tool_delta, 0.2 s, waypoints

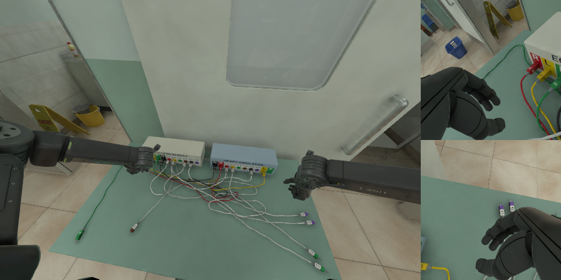R 319 534 270, -30 82 48, 74 52 -43, 19, tips 13 23 104, 20 55 106, 5 55 105, -8 34 55, -18 33 50. L -315 567 366, 5 99 14, 95 -1 -30, 17, tips 12 -24 104, 20 -53 105, 5 -55 105, -8 -34 55, -18 -33 50. Base. Camera 695, 0 71 70, 100 0 0

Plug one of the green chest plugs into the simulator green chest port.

R481521494493503526501t499499500i500500500m499501500r500500499l500500498 L465517466479498513501t500500500i500500500m500501500l500500500 B500500500
